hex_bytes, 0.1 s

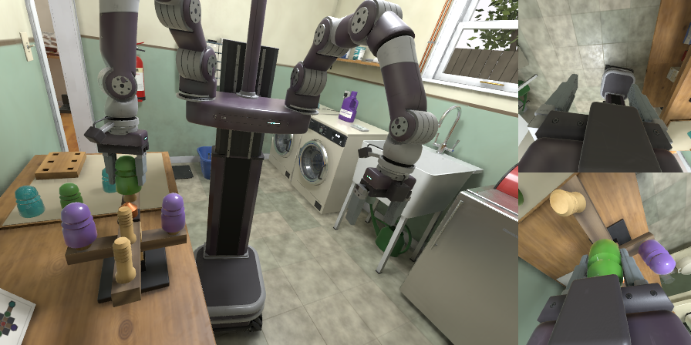R -280 331 521, 4 100 -8, 100 -3 9, 55. L 316 312 456, 0 100 0, -99 0 -16, 94. Base. Camera 1351, 7 45 89, 99 -15 0

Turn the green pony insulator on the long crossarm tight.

7FE7FD7FB8077FC8A743A800800800800800800000800800800
